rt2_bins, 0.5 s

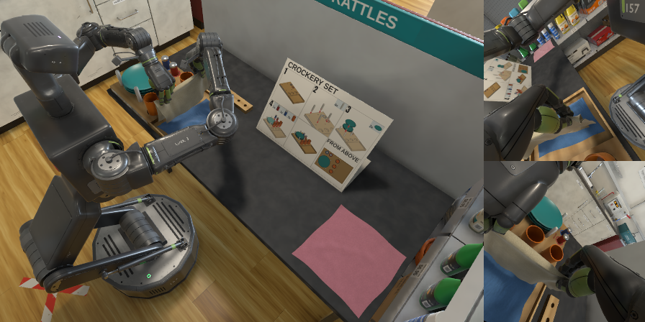R 516 81 967, 19 1 -98, -6 100 0, 0, tips 15 35 125, 25 50 126, 6 49 126, -10 43 56, -22 41 51. L 331 66 947, -5 -1 -100, -7 100 0, 0, tips 14 -38 126, 25 -49 125, 7 -51 126, -10 -43 56, -22 -42 51. Base. Camera 18 -760 1753, 37 44 -82, 76 -65 0

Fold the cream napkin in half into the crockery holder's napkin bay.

0 126 141 117 126 129 128 255 128 128 128 128 128 128 128 128 128 128 128 128 128 128 128 125 142 120 128 128 128 255 128 128 128 128 128 128 128 128 128 128 128 128 128 128 128 128 128 128
